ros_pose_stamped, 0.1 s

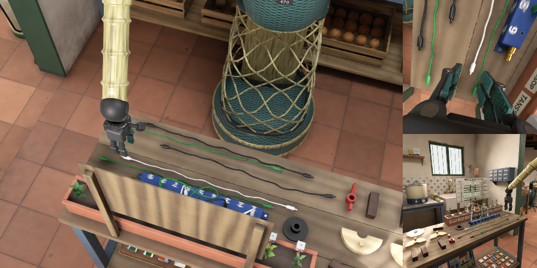R 792 -476 885, -1 -3 -100, 99 -14 0, 44. Base. Camera 1556 -58 2308, -51 -10 -85, -18 98 0
pose: {position: {x: 0.7924, y: -0.4760, z: 0.8853}, orientation: {x: 0.756, y: 0.654, z: -0.012, w: 0.009}}
gripper: {position: 0.0441}
base: {forward: 0.0000, left: 0.0000, turn_left: 0.000}

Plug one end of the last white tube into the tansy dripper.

pose: {position: {x: 0.7938, y: -0.4746, z: 0.8797}, orientation: {x: 0.756, y: 0.654, z: -0.012, w: 0.010}}
